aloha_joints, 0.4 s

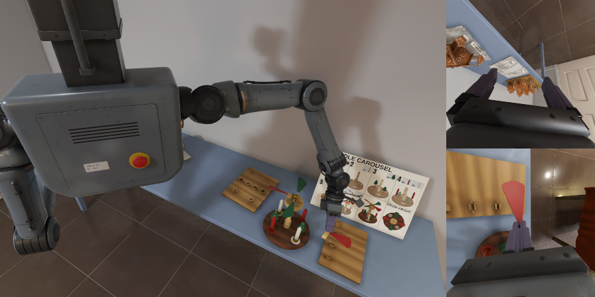R joints -29 95 -78 75 -7 27 33, -134 -712 929, -38 13 -91, -74 55 39, 3. L joints -16 4 2 134 -30 -83 32, 420 225 1063, 56 0 -83, 0 100 0, 94. Torso joints 592. Base. Camera -584 -103 1755, 77 -25 -59, -29 -96 4
[-0.273, 0.072, 0.028, 2.335, -0.527, -1.445, 0.560, 1.00, -0.506, 1.662, -1.355, 1.312, -0.115, 0.480, 0.573, 0.03, 0.592, 0.000, 0.000, 0.000]

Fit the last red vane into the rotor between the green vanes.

[-0.273, 0.071, 0.029, 2.335, -0.527, -1.446, 0.559, 1.00, -0.447, 2.027, -1.428, 1.908, 0.023, -0.031, 0.836, 0.00, 0.592, 0.000, 0.000, 0.000]
